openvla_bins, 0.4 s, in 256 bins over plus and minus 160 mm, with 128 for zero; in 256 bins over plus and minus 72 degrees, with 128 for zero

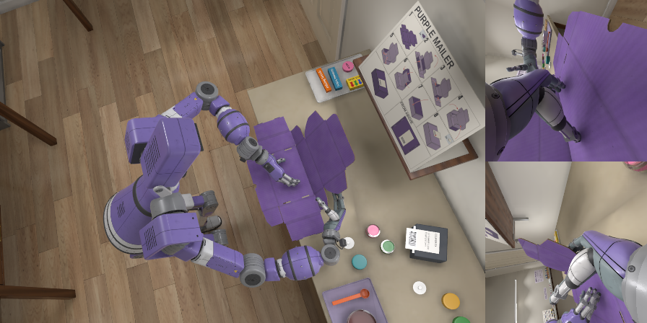R 323 125 1477, -41 -91 5, 74 -30 60, 96, tips 15 -12 123, 21 106 124, 4 106 126, -13 107 121. L 193 45 1659, 75 2 66, -34 -85 41, 96, tips 13 11 122, 21 -106 124, 4 -106 125, -13 -107 122. Base. Camera 1599, -15 -34 -93

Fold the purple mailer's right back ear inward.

105 151 165 103 141 156 255 128 128 128 128 128 128 128 128 128 128 128 128 128 128 128 128 128 128 232 128 128 128 128 128 128 128 128 128 128 128 128 128 128 128
